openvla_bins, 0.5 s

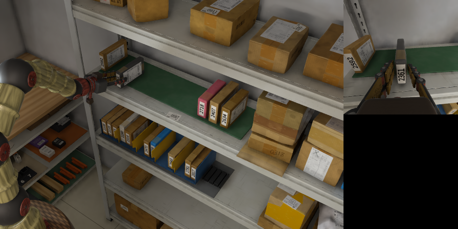R -239 -167 1748, 57 -24 78, 79 41 -45, 39. Base. Camera 1483, 0 -75 -67

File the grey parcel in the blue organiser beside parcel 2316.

128 128 127 127 128 128 0 128 128 128
